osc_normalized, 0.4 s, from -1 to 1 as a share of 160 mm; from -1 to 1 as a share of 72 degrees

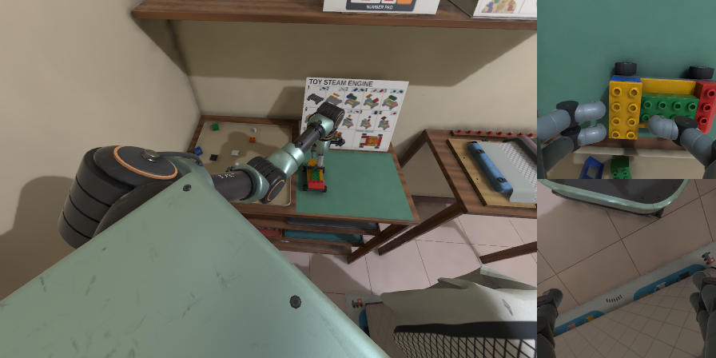R 103 -331 522, 0 0 -100, 97 26 0, 126, tips 0 -75 146, 12 74 147, -12 74 147. L 617 270 872, 1 -1 -100, -77 -64 0, 37, tips 0 28 129, 12 -26 131, -12 -26 131. Base. Head 44 56. Camera 103 49 1519, 40 39 -83, 69 -72 0

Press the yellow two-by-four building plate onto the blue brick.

[0.000, 0.000, 0.000, 0.000, 0.000, 0.000, -1.00, 0.000, 0.000, 0.000, 0.000, 0.000, 0.000, 0.000, 0.000, 0.000, -0.002, 0.000, 0.004, 0.005, 0.005, 0.000, 0.51, 0.000, -0.031, 0.006, 0.000, 0.024, -0.001, 0.000, 0.026, -0.001, 0.000, 0.000, 0.000, 0.000, 0.000]
